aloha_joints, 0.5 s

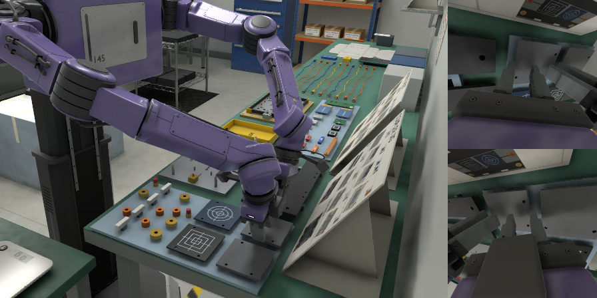R joints 80 11 69 51 -45 -67 40, 594 -25 46, -5 33 -94, 15 -93 -34, 30. L joints 83 21 66 69 -57 -55 -117, 582 55 46, 6 -34 -94, 15 -93 34, 30. Torso joints 821. Base. Camera 930 -688 597, -50 75 -44, 82 58 4
[1.454, 0.373, 1.151, 1.198, -0.993, -0.955, -2.046, 0.32, 1.392, 0.187, 1.209, 0.890, -0.787, -1.169, 0.702, 0.32, 0.821, 0.000, 0.000, 0.000]

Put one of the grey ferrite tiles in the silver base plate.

[1.419, 0.333, 1.146, 1.145, -0.997, -0.933, -2.065, 0.32, 1.341, 0.153, 1.240, 0.832, -0.822, -1.167, 0.688, 0.32, 0.821, 0.000, 0.000, 0.000]
